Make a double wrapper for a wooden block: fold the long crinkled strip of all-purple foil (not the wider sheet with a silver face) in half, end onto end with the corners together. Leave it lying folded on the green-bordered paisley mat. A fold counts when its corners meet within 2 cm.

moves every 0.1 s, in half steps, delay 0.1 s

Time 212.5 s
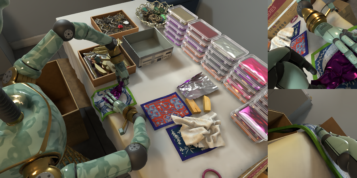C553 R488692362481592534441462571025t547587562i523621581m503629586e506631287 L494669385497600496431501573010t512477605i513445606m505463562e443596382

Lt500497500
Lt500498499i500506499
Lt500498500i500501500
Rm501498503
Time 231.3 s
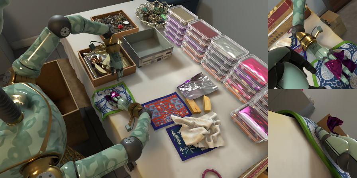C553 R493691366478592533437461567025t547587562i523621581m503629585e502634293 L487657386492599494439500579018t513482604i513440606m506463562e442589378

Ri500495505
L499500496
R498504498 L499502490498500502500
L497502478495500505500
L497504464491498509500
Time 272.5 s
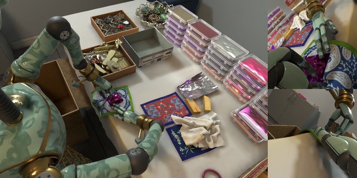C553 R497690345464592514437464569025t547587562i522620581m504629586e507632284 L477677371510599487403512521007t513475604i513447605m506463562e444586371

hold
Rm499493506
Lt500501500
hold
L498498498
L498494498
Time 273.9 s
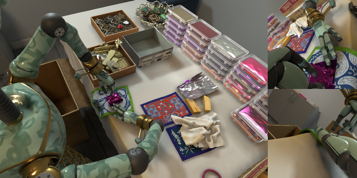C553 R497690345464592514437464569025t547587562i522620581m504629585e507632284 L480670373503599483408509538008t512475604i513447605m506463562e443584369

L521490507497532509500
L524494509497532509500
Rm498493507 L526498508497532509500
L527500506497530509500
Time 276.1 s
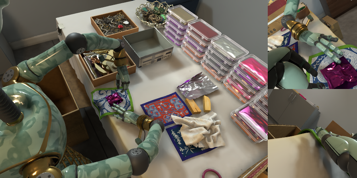C553 R497690345464592514437464569025t547587562i522620581m503628587e507631284 L493669376480597485440500580008t512475604i513447605m506463562e454602372

R498486498497500496500m499496504 L501520482503510495500
R497482496499500496500 L498520484e513520492
R497478494501502496500m499499500 L496516488
R497480494m501503496 L495512493
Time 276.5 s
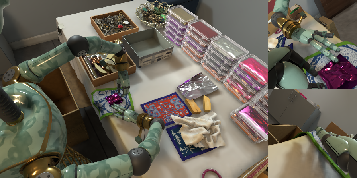C553 R497687345465593514436466569021t547587562i522620581m502622594e508628282 L494674373481597487444500583008t512475604i513447605m506463562e456603370

R495486495502500498500m501506494 L493512493
R495492497 L491510495
Rm501505495 L493508495
Rm501503497 L493508493
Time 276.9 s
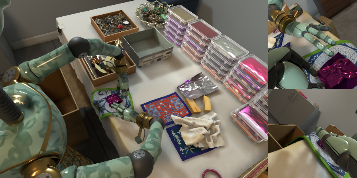C553 R497684344467593515436466569024t547587562i522620581m503627589e508626280 L493676372481597487444500583008t512475604i513447605m506463562e456603370

R498500498m500502497 L491508491
Rm500502497 L491506493
Rm500501498 L493506497
L495506497
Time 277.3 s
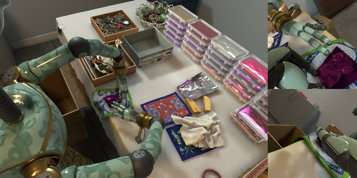C553 R497684344467593515436466569025t547587562i522620581m504629586e508626281 L492678371481597487444500583008t512475604i513447605m506463562e456603369

hold
L496504499500502500500
hold
Rm500500501
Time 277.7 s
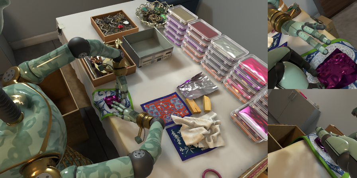C553 R497684344467593515436466569025t547587562i522620581m504629585e508626281 L492678371481597487445500583008t513475604i513447605m506463562e456604370

hold
hold
R494500499 Lt500499500
R488502498498500502500
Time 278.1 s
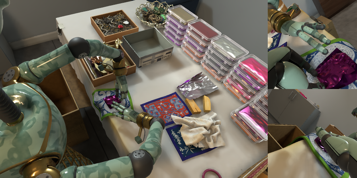C553 R497684344467593515436466569025t547587562i522620581m504629586e508626281 L492678371481597487445500584008t513475604i513447605m506463562e456604370

R484504498 L498506498
R484508498496498503500
R488510498 Li500499501
R494512499
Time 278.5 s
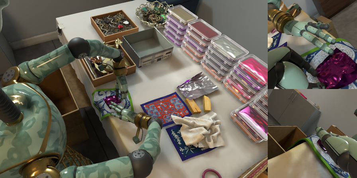C553 R494686344465593513436466569025t547587562i522620581m504629586e508627281 L492678371481597488445500584007t513475604i513447605m506463562e456604370

R498512500
R498512500
R498510498 L496506499
R498508498
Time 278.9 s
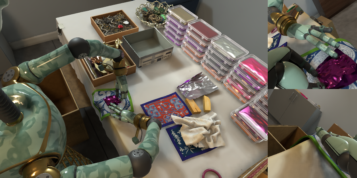C553 R494689344465593513436466569025t547587562i522620581m504629586e508629282 L492678371481597487445500584007t513475604i513447606m506463562e456604370

R498508498 Li500498500
R498508498
R498508498 Li499497500
R498506498m500499500
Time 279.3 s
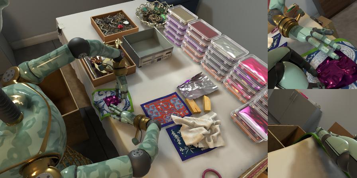C553 R494690344465593513436466569026t547587562i522620581m504630585e508630282 L492678371481597487445500583007t513475604i513447605m506463562e456604370

R498504498500500500500
R498502500
hold
Rm499498500 Lt500500501
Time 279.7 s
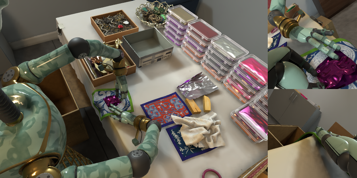C553 R494691344464592514436465569026t547587562i522620581m504630585e507631283 L492678371481597487445500584007t513475604i513446605m506463562e456604370

hold
R497502496
Lt500501500
R495500495498500500500m499497503
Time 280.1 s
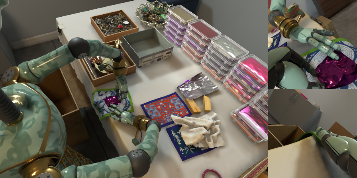C553 R494691344464592513436466569026t547587562i522620581m503630583e508631282 L492678371481597488445500584007t513474605i513446605m506463562e456604370

R493500493
R493500491m500497504
R493500491m501497504
R493500493498498500500m502496505 Lt500502500
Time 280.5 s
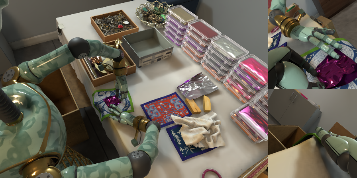C553 R493691343464592513437466569025t547587562i522620581m502630583e508630281 L492678371481597488445500584007t513474605i513446605m506463562e456604370

R493502493m502496506 Li500499501
R493502493m502495506
Rm503496506 Lt499501500
Lt499501500
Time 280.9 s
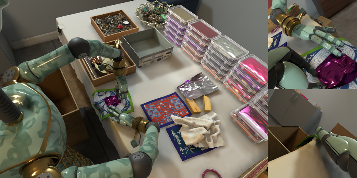C553 R492691342463592513437465569026t547587562i522620581m502630584e508630280 L492678371481597487445500584008t513475604i513447606m506463562e456604370

Rm503495506
hold
R496502499 Li499497500
Rm503494506
L496504499
L496500499
Rm503494507 L496494499
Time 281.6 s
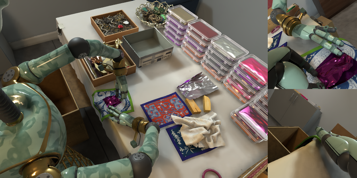C553 R492691342463592513437465569025t547587562i522620581m504630584e508630280 L492678371481597487445500584008t513475604i513446605m506463562e456604370

L496486499
L490480498502498502500t500499500i500501500
L481478497503496504500
Rm500493507 L471478498505494507500
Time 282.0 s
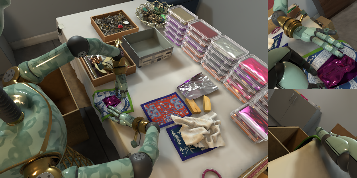C553 R492691342463592513437465569025t547587562i522620581m506630585e508629280 L490675371480597488444499583009t512476604i513445605m506463562e455599368

L464480499506492511500
Rm499493507 L461486496506492513500
L463494493506494513500
L466500491506494511500e503492481
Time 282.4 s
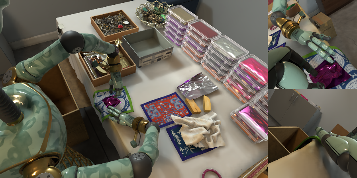C553 R492690342463592513437465569025t547587562i522620581m505629585e508630280 L483671371473596491440491579008t512475604i513446605m506463562e453593365

Rm499494507 L470506490504494512500
L477506493503494510500
Rm498493507 L483504494503496506500
hold
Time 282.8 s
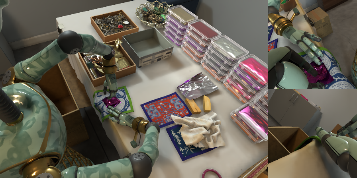C553 R492690342463592513436465569025t547587562i522620581m505629585e508630280 L477672369466594493437483576008t512475604i513446605m506463562e453592361

hold
hold
L498504498
L495508497
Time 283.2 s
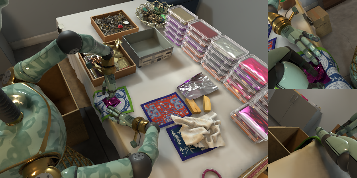C553 R492690342463592513436465569025t547587562i522620581m504629585e508630280 L476672369466594493437483576008t512475604i513446605m506463562e453592361

Rm498493507 L495510497
L495512497
L495514497
L496512499
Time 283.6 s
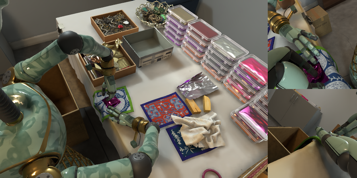C553 R492690342463592513436465569025t547587562i522620581m504629585e508630280 L476675368466594493437483576008t512475604i513446605m506463562e454593362

Rm498493507 L498510500
L498510500
L498510500
L498508500
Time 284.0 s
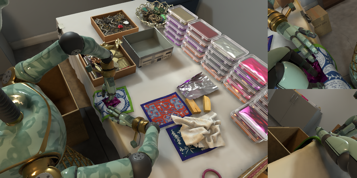C553 R492690342463592513436465569025t547587562i522620581m504629585e508630280 L476677369466594493437483576008t512475604i513446605m506463562e454594363

L494506501
Rm498493507 L492506503
Rm498493507 L491506505
L489506506
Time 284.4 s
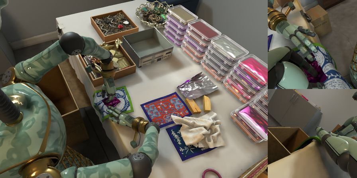C553 R492690341463592513436465569025t547587562i522620581m503629585e508630280 L475677369466594492437484576008t512475604i513446605m506463562e454594364

L487506508i500501500
L487506510i500502500
L489506508i500503499
L491508505i500505499
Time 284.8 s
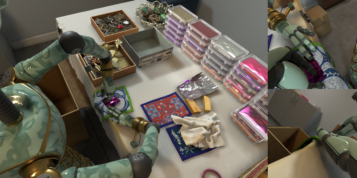C553 R492690341463592513436465569025t547587562i522620581m503629585e508630280 L474677370467594492437484576009t512475604i512444606m506463562e453594365

Rm499492508
L492506503i501505499
hold
Rm500492508
